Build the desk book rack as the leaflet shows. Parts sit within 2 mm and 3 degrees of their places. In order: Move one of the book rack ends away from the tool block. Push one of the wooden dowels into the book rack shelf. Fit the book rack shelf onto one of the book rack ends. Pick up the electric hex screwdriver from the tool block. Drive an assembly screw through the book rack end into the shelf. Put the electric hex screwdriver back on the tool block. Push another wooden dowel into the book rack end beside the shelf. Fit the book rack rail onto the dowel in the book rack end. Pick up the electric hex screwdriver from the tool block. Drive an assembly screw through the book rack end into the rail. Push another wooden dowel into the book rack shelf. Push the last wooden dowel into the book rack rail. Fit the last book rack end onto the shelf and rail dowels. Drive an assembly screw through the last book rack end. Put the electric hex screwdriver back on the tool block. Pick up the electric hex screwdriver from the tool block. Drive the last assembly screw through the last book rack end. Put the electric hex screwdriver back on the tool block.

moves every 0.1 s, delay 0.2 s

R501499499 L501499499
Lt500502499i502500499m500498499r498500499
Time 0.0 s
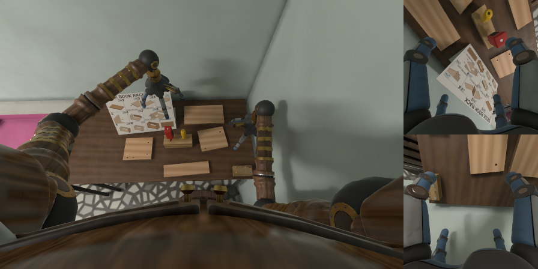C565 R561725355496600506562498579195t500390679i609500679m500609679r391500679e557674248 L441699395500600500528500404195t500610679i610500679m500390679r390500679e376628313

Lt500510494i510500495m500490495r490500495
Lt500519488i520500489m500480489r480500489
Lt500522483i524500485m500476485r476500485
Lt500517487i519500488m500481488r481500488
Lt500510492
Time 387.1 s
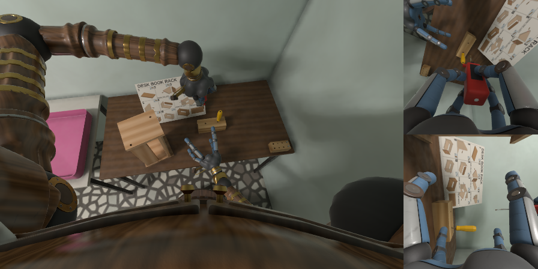C565 R495728345457500590563429531195t500390676i613500680m502610682r389496680e578668214 L495659373511597523401509511031t500525676i515488673m479475676r466513679e386572346

Rm499502497 L503499499t505472482 B503492462
Rt500501501m499502498r500501500 Lt505472482 B504489450
Ri499500500r500501500 Lt505472482 B504487441
Rt500500501m499500500 Lt505472482 B504486434
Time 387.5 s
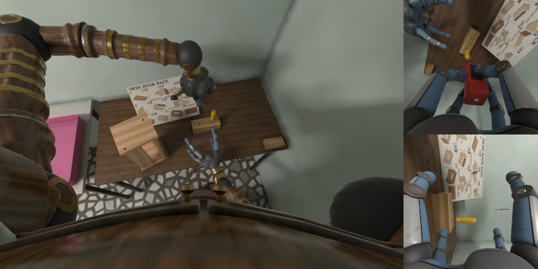C565 R496728346457500590563429530195t500390677i611500679m501610679r389498679e579668213 L495659373512597523401509511031t500525676i515488673m479475676r466513679e390572349

Rr501501500 Lt505472482 B505485430
Lt505472482 B505485427
R500499499m500499500r500501500 Lt505472482 B504485427
Rr500501500 Lt505472482 B504485429
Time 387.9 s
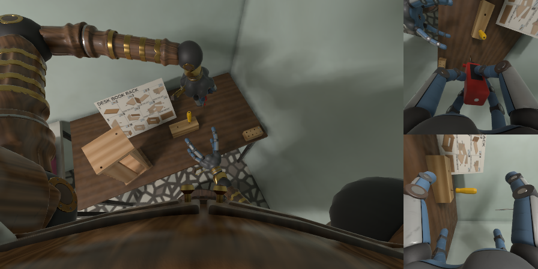C565 R495728345457500590563429531195t500390678i610500679m500611679r390499679e578668212 L495659373511597523401509511031t500525676i515488673m479475676r466513679e390572349

Lt505472482 B505486435
Lt505472482 B504488442
Lt505472482 B503490451
Lt505472482 B503492462
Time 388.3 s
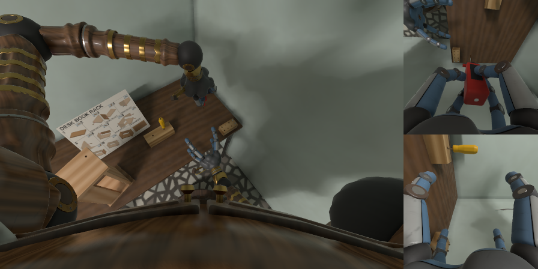C565 R495728345457500590563429531195t500390678i610500679m500610679r390500679e578668213 L495659373511597523401509511031t500525676i515488673m479475676r466513679e388572348

Lt505472482 B502495475
Lt505472482 B501497488
Lt505472482
Lt505472482
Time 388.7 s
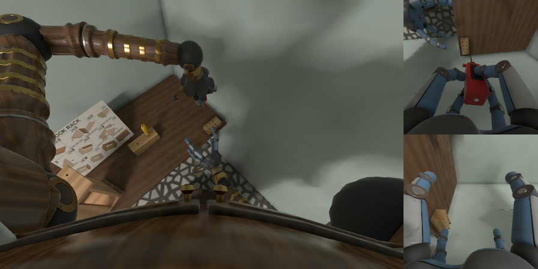C565 R494728345457500590564429531195t500390678i610500679m500610679r390500679e577668214 L494659373511597523401508510031t500525676i515488673m479475676r466513679e385572346

Lt505472482
Lt505472482
Lt505472482
Lt505472482
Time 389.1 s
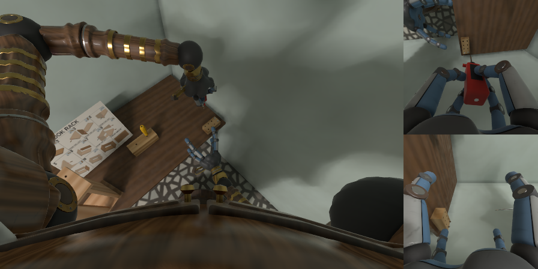C565 R495728346457500590563429531195t500390678i610500679m500610679r390500679e578668214 L495659373511597523401509511031t500525676i515488673m479475676r466513679e386572346

Lt505472482
Lt505472482
Lt505472482
Rt500502501i498500500m500499500r501500500 Lt505472482
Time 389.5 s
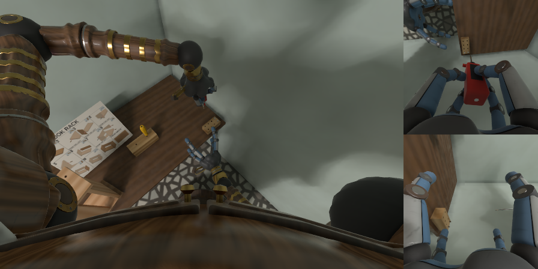C565 R495728346457500590563429531195t500390678i610500679m500610679r390500679e578668214 L495659373511597523401509511031t500525676i515488673m479475676r466513679e385572346

Rt500507501i493500500m500493500r507500500 L503503501t505472482
Rt500512500i488500500m500488500r512500500 L508510503499500501500t505472482
Rt500510499i489500499m500490499r511500499 L515521507498500502500t505472482
Rt500508499i490500499m500490499r510500499 L522531513497499502500t505472482
Rt500506500i489500500m500489500r511500500 L526539515497499502500t505472482e535521511
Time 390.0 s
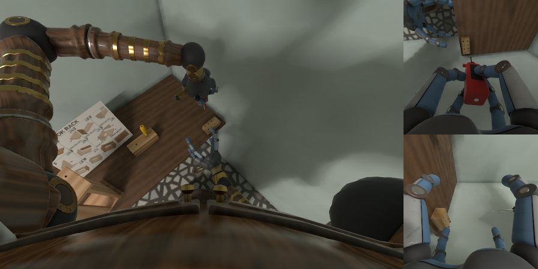C565 R495728346457500590563429531177t500402679i598500679m500598679r402500679e578668215 L498665375510597522401508510031t500525676i515488673m479475676r466513679e391575348

Rt500506500i488500500m500488500r512500500 L527541516497500502500t505472482
Rt500506500i495500500m500490500r505500500 L527541516497500502500t505472482
Rt500507500i495500500m500496500r505500500 L527541515497499502500t505472482
Rt500508500i496500500m500497500r504500500 L528541516497499502500t505472482r556493455e545524504
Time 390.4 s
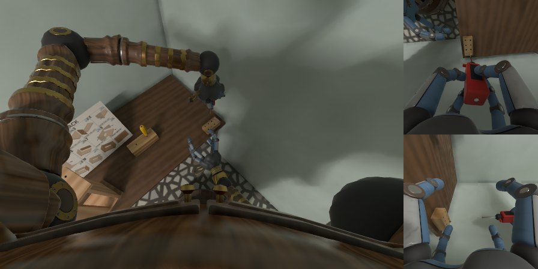C565 R495728345457500590563429531155t500410679i585500679m500585679r414500679e577668214 L509684382506599515401505509031t500525676i515488673m479475676r466513679e407586352

Rt500502500i490500500m500491500r510500500 L528541516497499502500t505472482e547522502
Rt500497500i499500500m500499500r501500500 L523538514498500502500t505472482e541521499
Rt500502500i501500500m500501500r499500500 L517533510499500501500t505472482e533520497
L510525506t505472482e523516497
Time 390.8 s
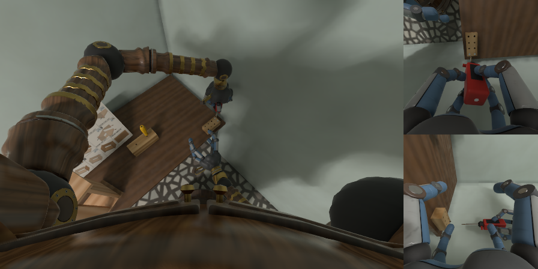C565 R495728345457500590564429531145t500414679i579500679m500579679r421500679e577668214 L521703389502600509400501508031t500525676i515488673m479475676r466513679e426596352

L504517502501500500500t505472482
L500509499t505472482
Lt505472482
Lt505472482
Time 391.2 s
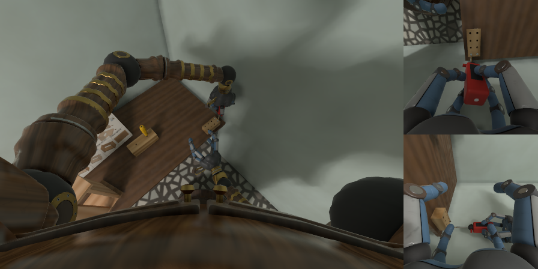C565 R495728345457500590564429531144t500418679i581500679m500581679r418500679e577668214 L524712391501600508400500508031t500525676i515488673m479475676r466513679e433601351

Lt505472482
Lt505472482
Lt505472482
L499498499t505472482
Lt505472482
Lt505472482
Lt505472482
Lt505472482
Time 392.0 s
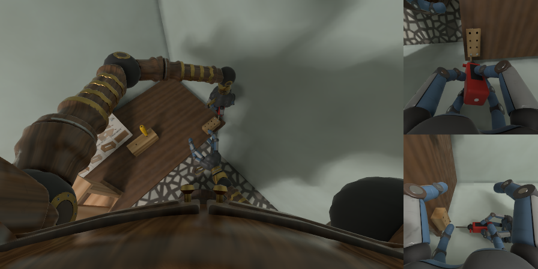C565 R495728345457500590564429531144t500418679i581500679m500581679r418500679e577668214 L524712391501600509400501508031t500525676i515488673m479475676r466513679e433601351

Lt505472482
L499498499t505472482
R498499499 L498498499t505472482
Lt505472482
Lt505472482
Lt505472482
Lt505472482
L500499499t505472482
L499502500t505472482
L499504501t505472482
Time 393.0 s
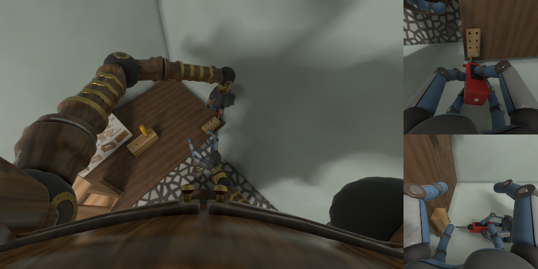C565 R494728345457500590564429531144t500418679i581500679m500581679r418500679e577668214 L523712392501600509400501508031t500525676i515488673m479475676r466513679e432601351

L499504500t505472482
L500503499t505472482
L500502498t505472482
L499502498t505472482
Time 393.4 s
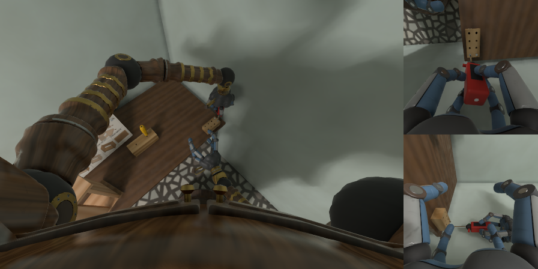C565 R494728345457500590564429531144t500418679i581500679m500581679r418500679e577668214 L523714392501600509400501508031t500525676i515488673m479475676r466513679e433603351

Lt505472482
Lt505472482
Lt505472482
Lt505472482
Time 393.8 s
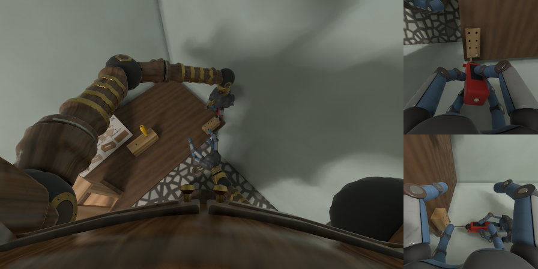C565 R494728346457500590563429530144t500418679i581500679m500581679r418500679e577668215 L523715392501600509400501508031t500525676i515488673m479475676r466513679e433603351

Lt505472482
Lt505472482
Lt505472482
Lt505472482
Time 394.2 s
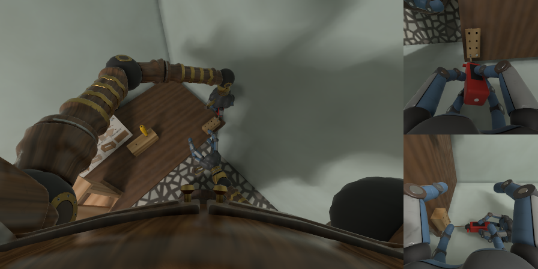C565 R494728346457500590564429531144t500418679i581500679m500581679r418500679e577668214 L523715392501600509400501508031t500525676i515488673m479475676r466513679e433603350

Lt505472482
Lt505472482
L500497499t505472482
L500493499t505472482
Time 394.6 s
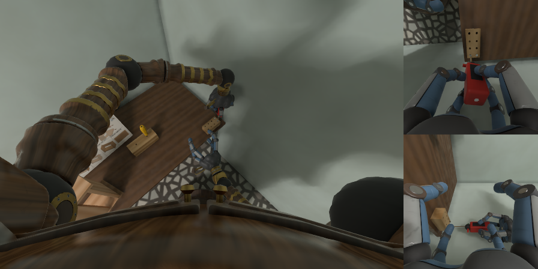C565 R494728346457500590564429531144t500418679i581500679m500581679r418500679e577668214 L523715392501600509400501508031t500525676i515488673m479475676r466513679e433603351

L499489499t505472482
L499485499t505472482
L499480499t505472482
L499474499t505472482e496486505
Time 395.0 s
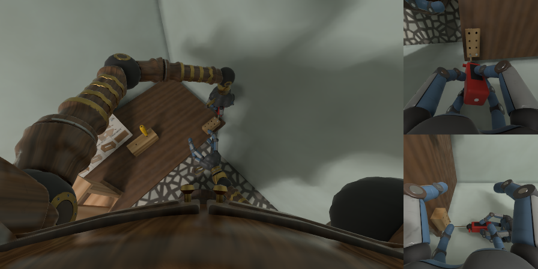C565 R494728345457500590564429531144t500418679i581500679m500581679r418500679e577668214 L523712392501600509400501508031t500525676i515488673m479475676r466513679e432602351

L499468499t505472482e494481506
L497464500t505472482i472509479e493481506
L493461500t505472482e488481505
L488456501t505472482e484477505
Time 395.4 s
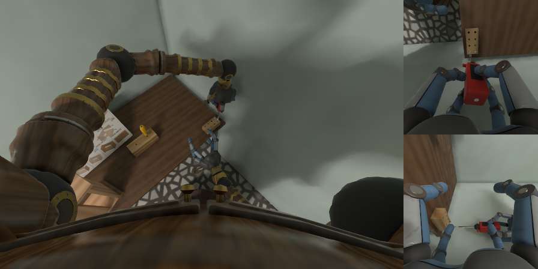C565 R494728345457500590564429531144t500418679i581500679m500581679r418500679e577668214 L523699392501600509400501508031t500525676i515488673m479475676r466513679e428594353

L485452502t505472482e482472505
L483450502t505472482e482473504
L483451501t505472482e481475502
L484450502t505472482e482474501
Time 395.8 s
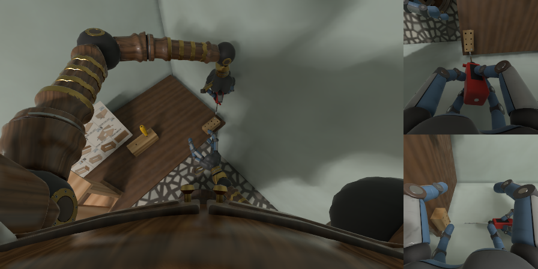C565 R494728345457500590563429531144t500418679i581500679m500581679r418500679e577668214 L517679393501600509400501508031t500525676i515488673m479475676r466513679e420583355

L484451502t505472482e483475500
L484451502499500500500t505472482e486475500
L484451502t505472482e485473499
L484450502t505472482e486474498
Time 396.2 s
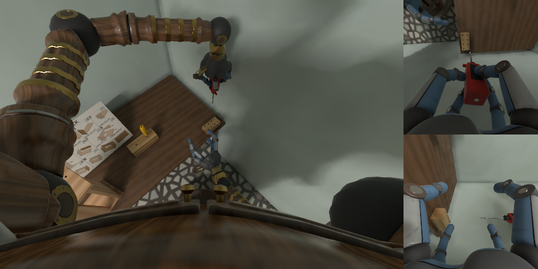C565 R494728345457500590563429531144t500418679i581500679m500581679r418500679e577668214 L510658394502600509400501508031t500525676i515488673m479475676r466513679e411571355

L485450501t505472482e487474498
Re499501502 L484451501t505472482e488474497
L485453501t505472482e489475496
L486454502t505472482e491477496
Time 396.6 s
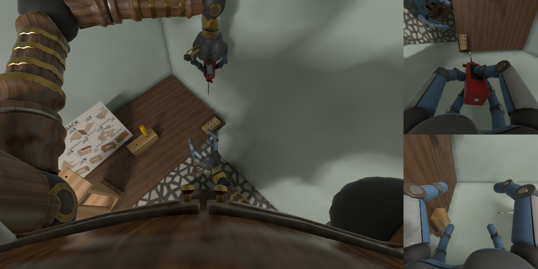C565 R494728345457500590563429531144t500418679i581500679m500581679r418500679e577668214 L502634395502600509400501508031t500525676i515488673m479475676r466513679e404559353

L488461501t505472482e492482496
L492473501t505472482e495487497
L495484500t505472482
Lt505472482
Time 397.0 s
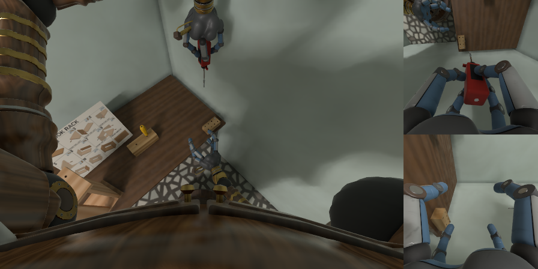C565 R495728346457500590563429531144t500418679i581500679m500581679r418500679e578668214 L498620396502600509400501508031t500525676i515488673m479475676r466513679e400550352

L500497499t505472482
Lt505472482
Lt505472482
Lt505472482
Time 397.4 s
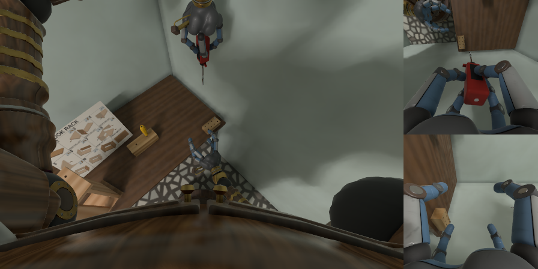C565 R494728345457500590563429531144t500418679i581500679m500581679r418500679e577668214 L497618397501600508400501508031t500525676i515488673m479475676r466513679e399550351

Lt505472482
Lt505472482
Lt505472482
Lt505472482
Lt505472482
Lt505472482
Lt505472482
Lt505472482 B497503504
Lt505472482 B491510512
Lt505472482 B484517522
Lt505472482 B477523530
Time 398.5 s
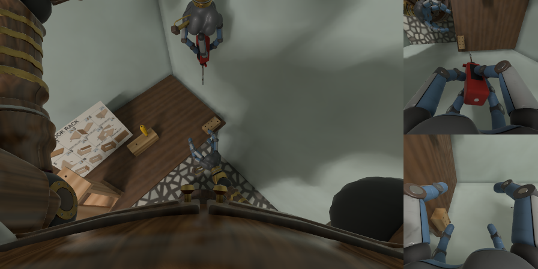C565 R494728345457500590564429531144t500418679i581500679m500581679r418500679e576668213 L497618396501600508400500508031t500525676i515488673m479475676r466513679e398549350

Lt505472482 B470530538
Lt505472482 B465535546
R499499498 L498498497t505472482 B460539552
Lt505472482 B457542556
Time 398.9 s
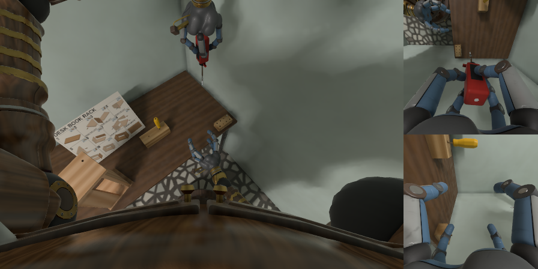C565 R493728344456500590563429531144t500418679i581500679m500581679r418500679e574668212 L496618396501600508400500508031t500525676i515488673m479475676r466513679e393549346

Lt505472482 B454544559
Lt505472482 B453545561
Lt505472482 B452545562
Lt505472482 B453545561
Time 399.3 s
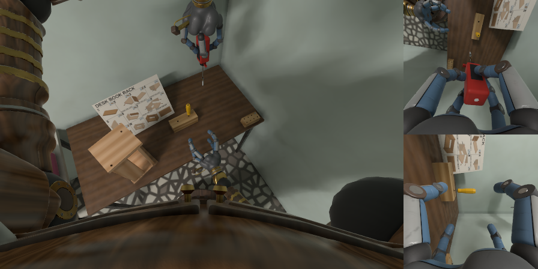C565 R495728345457500590563429531144t500418679i581500679m500581679r418500679e575668212 L497618396501600508400501508031t500525676i515488673m479475676r466513679e394549346

Lt505472482 B455543559
Lt505472482 B458541555
Lt505472482 B462537550
Lt505472482 B467532543
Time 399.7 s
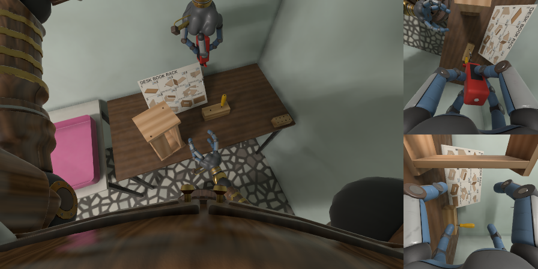C565 R495728345457500590563429530144t500418679i581500679m500581679r418500679e576668214 L497618396502600508400501508031t500525676i515488673m479475676r466513679e396550347

Lt505472482 B473527536
Lt505472482 B480521527
Lt505472482 B487514518
Lt505472482 B493507510
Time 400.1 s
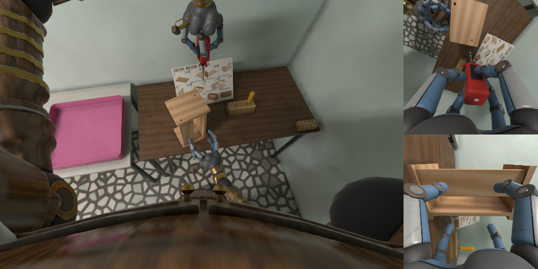C565 R496728346457500590563429530144t500418679i581500679m500581679r418500679e578668215 L498618397502600509400501508031t500525676i515488673m479475676r466513679e399550351

Lt505472482
Lt505472482
Lt505472482
Lt505472482
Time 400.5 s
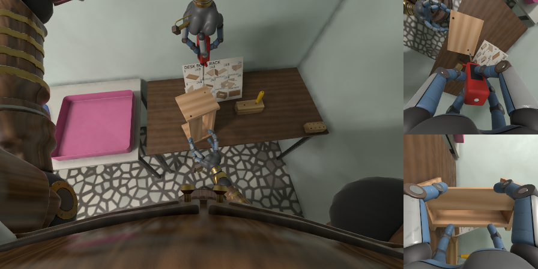C565 R495728346457500590564429530144t500418679i581500679m500581679r418500679e578668215 L498618397502600508400501508031t500525676i515488673m479475676r466513679e401550352

Lt505472482
Lt505472482
Lt505472482
Lt505472482
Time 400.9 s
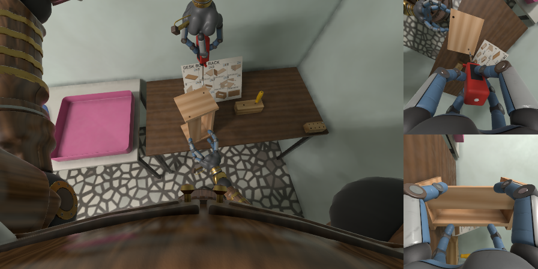C565 R494728345457500590563429531144t500418679i581500679m500581679r418500679e577668214 L497618396501600508400501508031t500525676i515488673m479475676r466513679e399550351

Lt505472482
Lt505472482
R498499502 L502502498t505472482r556492455
R496499507 L504508497t505472482
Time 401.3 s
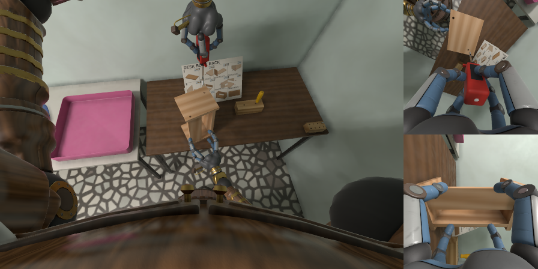C565 R495728345457500590563429531144t500418679i581500679m500581679r418500679e577668214 L497618397501600508400501508031t500525676i515488673m479475676r466513679e400550351

R493499514 L504514497t505472482
R490499519 L504517498t505472482
R490499520 L502516498t505472482
R492499517 L500514498t505472482
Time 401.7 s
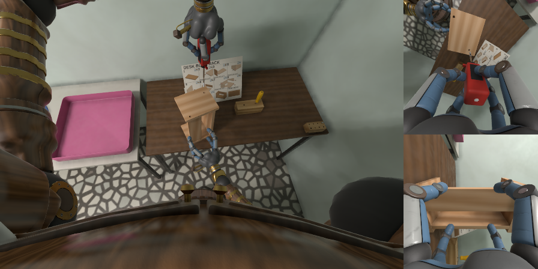C565 R492728350457500590564429530144t500418679i581500679m500581679r418500679e574670219 L499623396501600508400501508031t500525676i515488673m479475676r466513679e401554352

R493498513 L500509498t505472482e502504501
R494499511 Lt505472482e503499501
R495499511 Lt505472482
R496499509 L500498498t505472482
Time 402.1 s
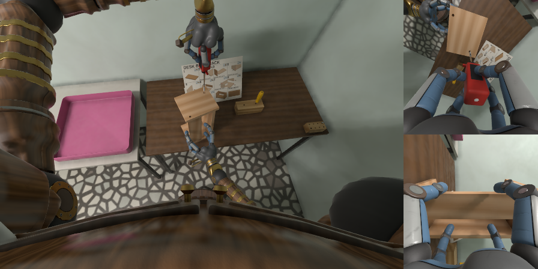C565 R488728358457500590564429530144t500418679i581500679m500581679r418500679e571672224 L499630396501600508400501508031t500525676i515488673m479475676r466513679e401556352

R497499506 Lt505472482
Lt505472482
Lt505472482
Rt500503500i497500500m500497500r504500500 Lt505472482i472510479
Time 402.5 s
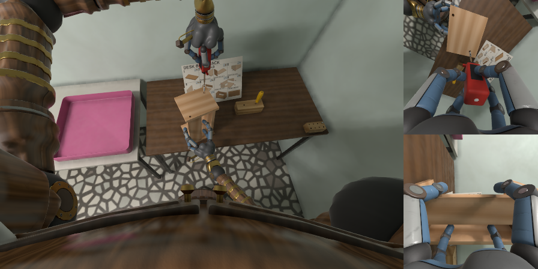C565 R487728362457500590563429531144t500418679i581500679m500581679r418500679e569672226 L499630396501600508400501508031t500525676i515488673m479475676r466513679e401556352

Rt500509500i491500500m500491500r509500500 Lt505472482
Rt500512500i488500500m500488500r512500500 Lt505472482
Ri488500500m500488500r512500500 Lt505472482
Rt500506500i488500500m500488500r512500500 Lt505472482
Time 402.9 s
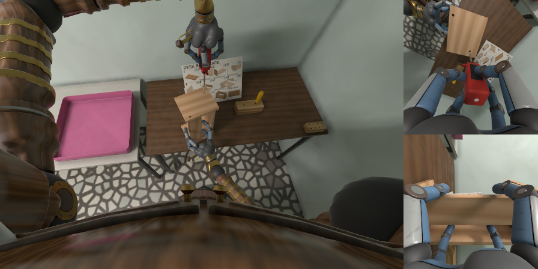C565 R487728362457500590563429531128t500426679i574500679m500574679r426500679e569672226 L499629396501600508400501508031t500525676i515488673m479475676r466513679e401556352

Rt500508500i488500500m500488500r512500500 Lt505472482
Rt500501500i499500500m500499500r501500500 Lt505472482
Rt500516497i477501495m501478495r522499495 Lt505472482
Rt500530493i457502487m502457487r542498487 Lt505472482
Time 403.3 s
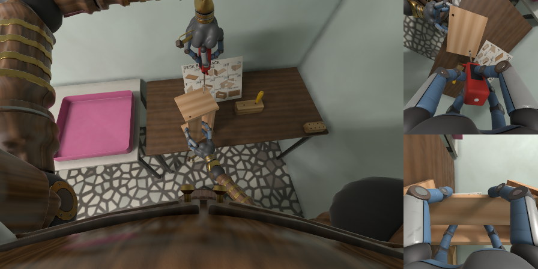C565 R487728362457500590563429531116t500431679i567499679m499567679r434501679e569672226 L499629396501600508400501508031t500525676i515488673m479475676r466513679e401556352

Rt500539488i446503479m503446479r553497479 Lt505472482
Ri453508482m508451481r549492481 Lt505472482
R501498499500501500500i462517485m514455482r546486482 Lt505472482
Ri466522486m516455481r545481481 Lt505472482
